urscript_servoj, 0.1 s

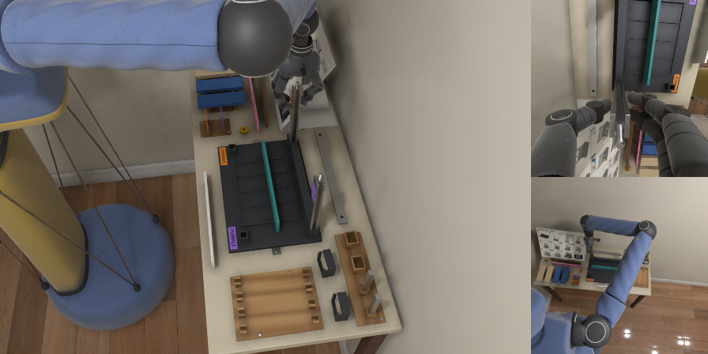R joints 103 30 -118 102 -68 7 -14, 759 -144 1080, -2 0 -100, -100 9 2, 22, tips 0 -23 176, 15 22 178, -15 22 178. Torso joints 899. Base. Camera 455 -1075 2066, 13 57 -81, 97 -22 0
servoj([1.7986, 0.5211, -2.0546, 1.7828, -1.1820, 0.1256, -0.2416])
rq_move(217)
set_thumb([0.000, -0.023, 0.176])
set_index([0.015, 0.022, 0.178])
set_middle([-0.015, 0.022, 0.178])
set_torso([0.899])
set_base([0.000, 0.000, 0.0000])

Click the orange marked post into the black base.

servoj([1.8175, 0.5258, -2.0426, 1.7909, -1.1995, 0.1421, -0.2384])
rq_move(167)
set_thumb([0.000, -0.041, 0.176])
set_index([0.015, 0.038, 0.178])
set_middle([-0.015, 0.038, 0.178])
set_base([0.000, 0.000, -0.0004])
